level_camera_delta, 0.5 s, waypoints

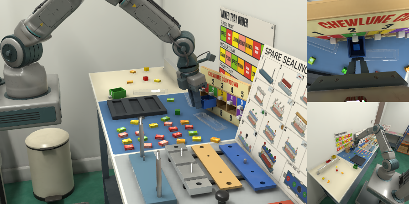R 134 508 1304, 20 97 12, 47 1 -88, 13. Base. Camera 558, -1 36 93, 100 3 0

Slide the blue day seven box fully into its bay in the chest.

R506500503500500500494 B500500500
